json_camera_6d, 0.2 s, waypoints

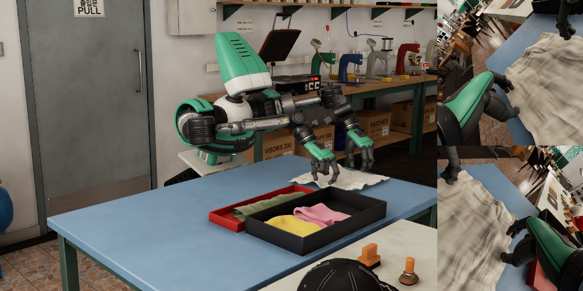R 361 115 1737, 1 97 24, 78 15 -61, 42, tips 15 18 125, 24 75 125, 6 76 125, -10 40 66, -21 39 59. L 521 77 1880, 0 97 23, -54 -19 82, 42, tips 15 -18 124, 23 -75 126, 6 -76 125, -10 -40 66, -21 -39 59. Base. Camera 555, -1 -97 -23
{"right": {"position": [0.361, 0.115, 1.737], "rotation": [0.632, -0.192, 0.751, 0.775, 0.147, -0.615], "gripper": 0.042, "thumb": [0.015, 0.018, 0.125], "index": [0.024, 0.075, 0.125], "middle": [0.006, 0.076, 0.125], "ring": [-0.010, 0.040, 0.066], "little": [-0.021, 0.039, 0.059]}, "left": {"position": [0.521, 0.077, 1.880], "rotation": [-0.840, 0.121, -0.529, -0.542, -0.191, 0.818], "gripper": 0.042, "thumb": [0.015, -0.018, 0.124], "index": [0.023, -0.075, 0.126], "middle": [0.006, -0.076, 0.125], "ring": [-0.010, -0.040, 0.066], "little": [-0.021, -0.039, 0.059]}, "base": [0.000, 0.000, 0.000]}

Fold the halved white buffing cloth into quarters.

{"right": {"position": [0.362, 0.126, 1.740], "rotation": [0.632, -0.192, 0.751, 0.775, 0.145, -0.615], "gripper": 0.043, "thumb": [0.015, 0.018, 0.125], "index": [0.024, 0.076, 0.125], "middle": [0.006, 0.076, 0.125], "ring": [-0.010, 0.040, 0.066], "little": [-0.021, 0.039, 0.059]}, "left": {"position": [0.522, 0.088, 1.883], "rotation": [-0.841, 0.121, -0.528, -0.542, -0.190, 0.819], "gripper": 0.042, "thumb": [0.015, -0.018, 0.124], "index": [0.023, -0.075, 0.126], "middle": [0.006, -0.075, 0.125], "ring": [-0.010, -0.040, 0.066], "little": [-0.021, -0.039, 0.059]}, "base": [0.000, 0.000, 0.000]}
